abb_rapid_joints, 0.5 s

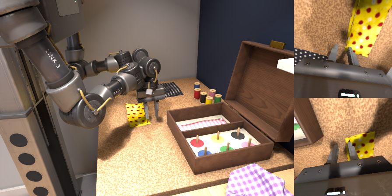R joints 13 -4 -53 92 21 -106 113, 377 8 32, 1 -5 -100, -99 -16 0, 30. L joints -9 -5 -9 114 14 -104 -88, 355 170 33, 3 -17 -98, -99 -14 -1, 30. Torso joints 835. Camera 346 -706 461, 2 90 -44, 100 -5 -6
T_ROB_R: MoveAbsJ [13.0,-4.1,-52.8,91.8,20.9,-106.0,113.0], vmax, fine, tool0;
T_ROB_R: g_MoveTo 30.3;
T_ROB_L: MoveAbsJ [-8.6,-4.9,-8.9,114.3,14.5,-103.7,-88.3], vmax, fine, tool0;
T_ROB_L: g_MoveTo 29.8;
Set_torso [834.8];

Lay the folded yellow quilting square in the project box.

T_ROB_R: MoveAbsJ [13.8,-1.4,-57.1,98.8,21.4,-109.1,117.1], vmax, fine, tool0;
T_ROB_L: MoveAbsJ [-10.7,-3.2,-11.3,120.5,13.7,-105.0,-85.1], vmax, fine, tool0;
T_ROB_L: g_MoveTo 32.8;
